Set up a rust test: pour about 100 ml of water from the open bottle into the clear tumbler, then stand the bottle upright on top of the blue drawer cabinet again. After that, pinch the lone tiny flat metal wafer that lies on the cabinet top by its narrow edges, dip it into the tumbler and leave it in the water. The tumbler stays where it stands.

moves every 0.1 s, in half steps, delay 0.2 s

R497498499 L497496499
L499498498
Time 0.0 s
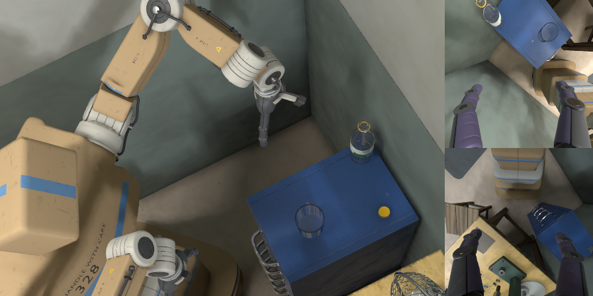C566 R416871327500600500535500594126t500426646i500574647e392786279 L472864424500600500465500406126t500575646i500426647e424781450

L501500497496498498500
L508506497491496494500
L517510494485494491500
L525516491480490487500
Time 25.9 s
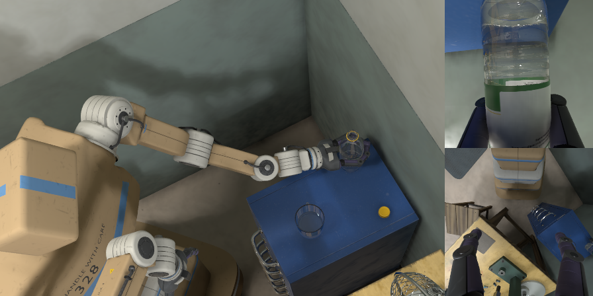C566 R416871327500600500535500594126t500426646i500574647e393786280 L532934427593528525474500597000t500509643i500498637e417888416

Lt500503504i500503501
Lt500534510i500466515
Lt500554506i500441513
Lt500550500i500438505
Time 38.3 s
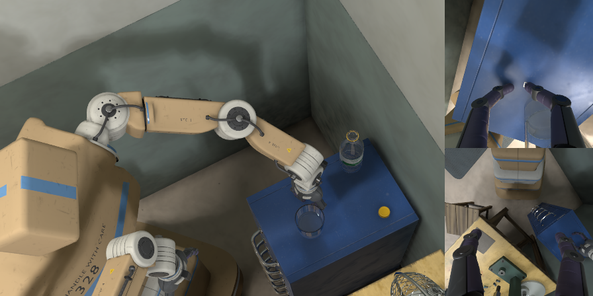C566 R416871327500600500535500594126t500426646i500574647e392786280 L488952397499600499581500441016t500517645i500485646e448851417

L480496513i500492503
L481494512
L490484506500498500500
L497476502500494500500
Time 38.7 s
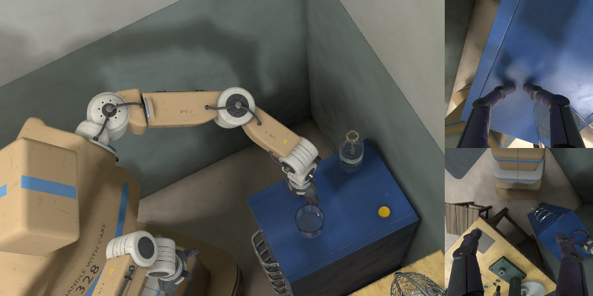C566 R416871327500600500535500594126t500426646i500574647e392786279 L484952400499600498581500442016t500517646i500485646e447850425

L500480496500484500500i500499500
L498488497500472500500
L497494499501466502500
L499494498500462500500
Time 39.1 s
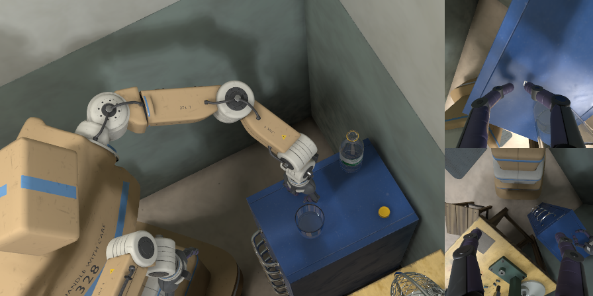C566 R416871327500600500535500594126t500426646i500574647e392786279 L484949400499600498586500449018t500518646i500483647e448849427

L499494498502462499500
L499494498502462499500
L499494498500462500500
L499494498500462500500
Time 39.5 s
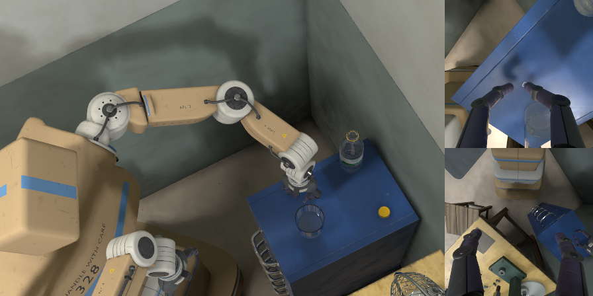C566 R416871327500600500535500594126t500426646i500574647e392786279 L484949400499600499597500474018t500518646i500483646e447850427

L499494498500460500500
L497494499501460502500
L499494498501460502500
L498494497502464499500
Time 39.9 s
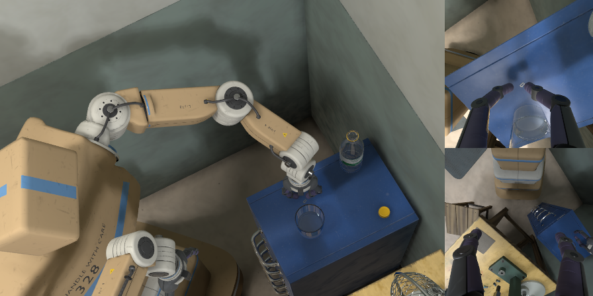C566 R416871327500600500535500594126t500426646i500574647e392786279 L484948400499600499600501507018t500518646i500483646e447851427

L498494497502464499500
L499494498500462500500
L499494498500460500500
L499494498500462500500
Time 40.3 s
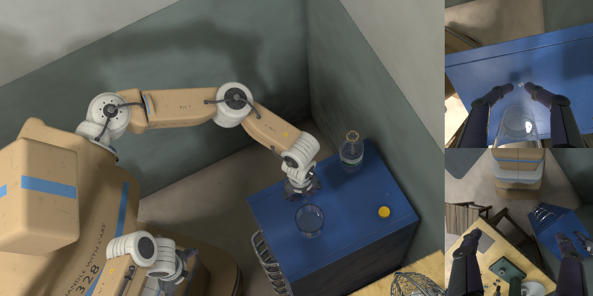C566 R416871327500600500535500594126t500426646i500574647e392786279 L485948399500600499595501530018t500518646i500483646e447852427

L496494498502462499500
L498494497502462499500
L499494498500466500500
L497494499500468500500
